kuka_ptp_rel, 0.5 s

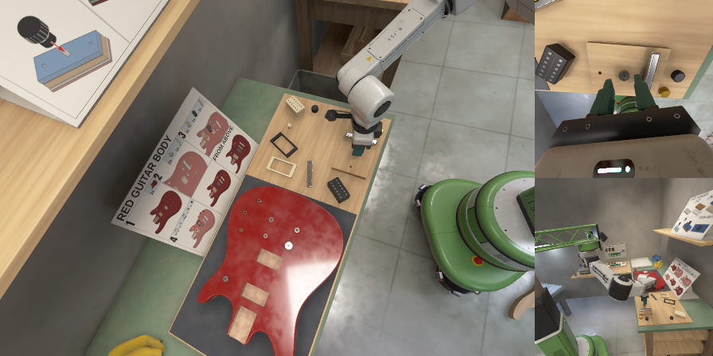R joints 88 86 -116 112 -104 67 42, 631 -204 930, 0 0 -100, -25 -97 0, 36. Torso joints 529. Base. Camera 804 160 1678, 13 -37 -92, -98 8 -18

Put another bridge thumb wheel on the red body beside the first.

PTP_REL {A1 -0.59, A2 -2.16, A3 -1.95, A4 -2.09, A5 -2.15, A6 -1.40, A7 -0.24}
